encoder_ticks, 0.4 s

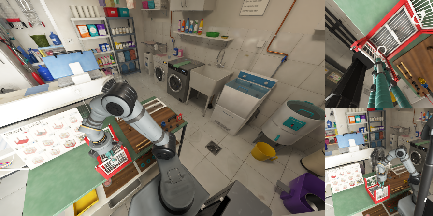R joints 20 -66 23 118 -12 45 -60, 429 174 180, 0 0 -100, 100 5 0, 8. Torso joints 846. Base. Camera 5 116 847, 59 -47 -66, -62 -78 0
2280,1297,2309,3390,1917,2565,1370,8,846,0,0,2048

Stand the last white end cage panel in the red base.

2281,1296,2311,3392,1918,2560,1372,44,845,0,0,2048
